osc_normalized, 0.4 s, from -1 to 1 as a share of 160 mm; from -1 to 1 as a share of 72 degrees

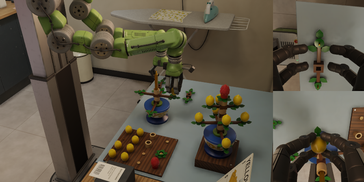R 555 3 177, 0 1 -100, -2 -100 -1, 6, tips 19 -11 146, 18 12 146, -18 12 146, -18 -11 146. L 378 330 36, 0 0 -100, 100 5 0, 36, tips 19 26 131, 18 -26 131, -18 -26 130, -18 25 131. Base. Camera 887 -1132 899, -36 77 -52, 92 39 -5

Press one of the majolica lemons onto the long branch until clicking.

[-0.005, 0.001, -0.088, 0.000, 0.000, 0.000, 1.00, 0.000, 0.000, 0.000, 0.000, 0.000, 0.000, 0.000, 0.000, 0.000, 0.000, 0.000, 0.000, 0.000, 0.000, 0.000, 0.000, 0.000, 0.000, 0.44, 0.000, 0.000, 0.000, 0.000, 0.000, 0.000, 0.000, 0.000, 0.000, 0.000, 0.000, 0.000, 0.000, 0.000, 0.000]
